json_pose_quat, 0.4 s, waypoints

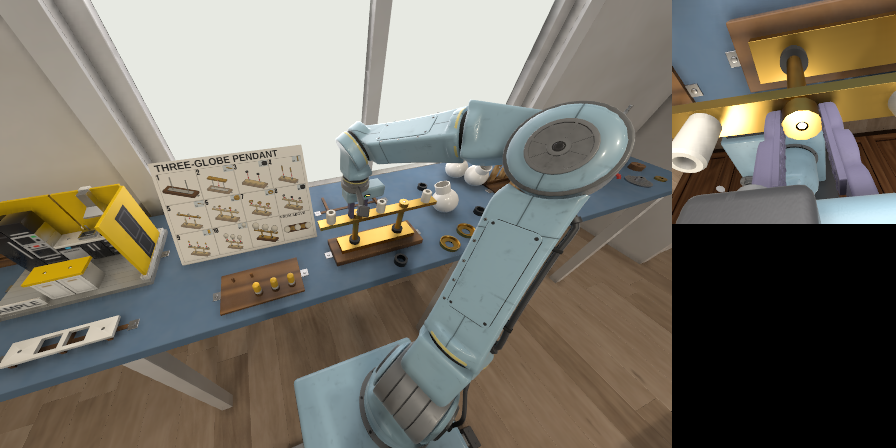R 454 -37 1018, 1 0 -100, 5 -100 0, 25. Base. Camera 18 159 1429, 69 -23 -69, -32 -95 0
{"arm": {"position": [0.454, -0.037, 1.018], "rotation": [0.000, -1.000, -0.023, -0.003], "gripper": 0.025}, "base": [0.000, 0.000, 0.000]}

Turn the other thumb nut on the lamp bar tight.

{"arm": {"position": [0.465, -0.042, 1.018], "rotation": [-0.001, -0.901, 0.434, -0.003], "gripper": 0.008}}
